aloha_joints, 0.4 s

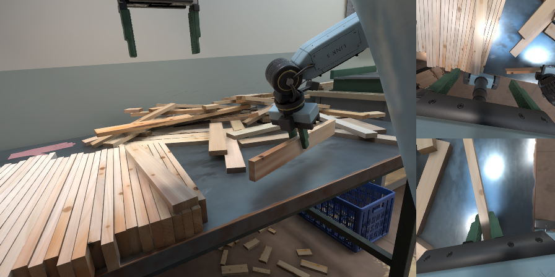R joints 95 39 -120 97 -108 81 -42, 478 -300 57, 11 -41 -90, -96 -27 1, 17. L joints 103 15 -82 76 -80 104 -116, 484 46 318, 0 0 -100, 0 -100 0, 110. Torso joints 273. Camera 43 170 271, 88 -39 -29, -43 -90 -9
[1.806, 0.253, -1.437, 1.325, -1.391, 1.809, -2.033, 1.00, 1.659, 0.677, -2.095, 1.698, -1.884, 1.417, -0.742, 0.15, 0.273]

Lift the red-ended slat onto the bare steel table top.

[1.806, 0.254, -1.437, 1.326, -1.391, 1.809, -2.033, 1.00, 1.604, 0.660, -2.106, 1.662, -1.917, 1.377, -0.725, 0.00, 0.274]
